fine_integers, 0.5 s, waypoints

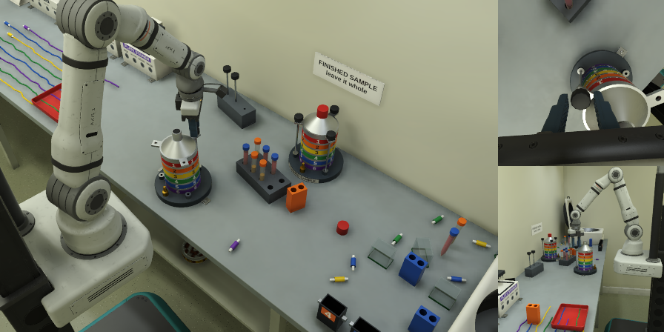R 457 92 195, 0 0 -100, -71 -71 0, 34. Base. Camera -170 -842 1203, 46 51 -72, 75 -67 0
45740,9187,19463,-29024,12022,18,3400,0,0,0

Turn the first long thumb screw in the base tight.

45701,9149,19429,-30793,-6218,12,3400,7,0,1
